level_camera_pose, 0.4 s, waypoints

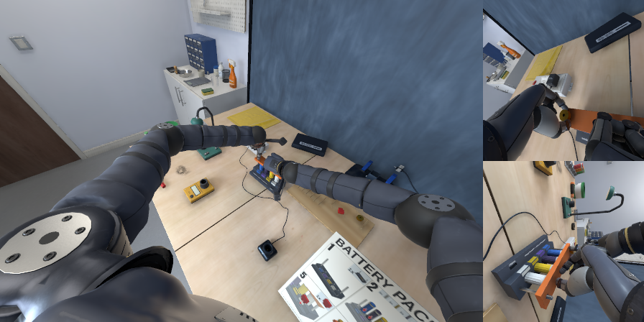R 158 573 515, 39 74 55, -81 -1 58, 2, tips 15 35 124, 16 59 125, 6 44 74, -10 40 66, -21 39 59. L 92 570 599, 0 100 0, -20 0 -98, 8, tips 12 -31 124, 18 -63 126, 7 -45 70, -10 -42 62, -22 -40 56. Base. Head 29 46. Camera 687, 0 71 70, 100 0 0
R540643379539574555419499558002t500500500i500500500m500500500r500500500l500500500 L523643400500600500480500402008t500500500i500500500m500500500r500500500l500500500 B500500500 E500500

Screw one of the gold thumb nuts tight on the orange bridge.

R539645379538575554419500559003t502499500i501500500 L523643400500600500479500402000t496484498i506516496m500500499l501500499
